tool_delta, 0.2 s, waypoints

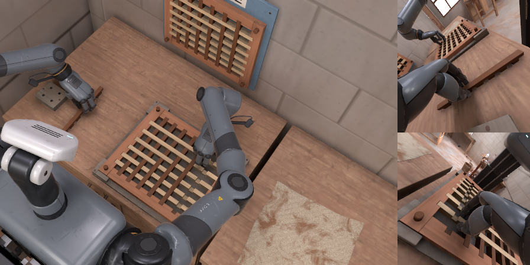R 118 1360 662, -4 100 -3, -53 -5 -85, 11, tips 17 32 124, 25 59 124, 6 59 124, -14 43 56. L -304 1370 846, 5 100 -3, -86 6 50, 11, tips 17 -32 124, 25 -60 125, 6 -60 126, -13 -40 66. Base. Camera 2264, 6 87 49, 100 -7 0

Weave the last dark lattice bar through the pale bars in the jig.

R500499501500500500502t500499500i500502500m500502500r500500500 L500500500500500500489t502484494i499507497m500508496r500500500 B500500500
